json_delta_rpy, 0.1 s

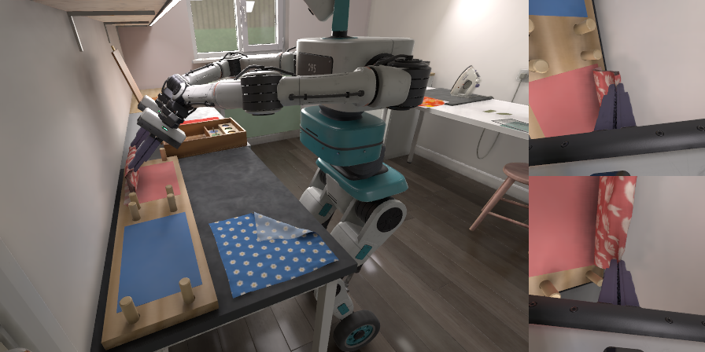R 697 -257 131, 71 5 -71, 71 5 71, 2. L 683 -67 132, 71 5 -70, 70 4 71, 2. Base. Camera 523 722 475, -26 -84 -49, -95 31 -3

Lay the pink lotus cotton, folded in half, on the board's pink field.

{"right": {"position": {"x": -9.6, "y": -0.7, "z": -7.3}, "grip": 0.00}, "left": {"position": {"x": -9.6, "y": -1.0, "z": -7.8}, "grip": 0.04}}
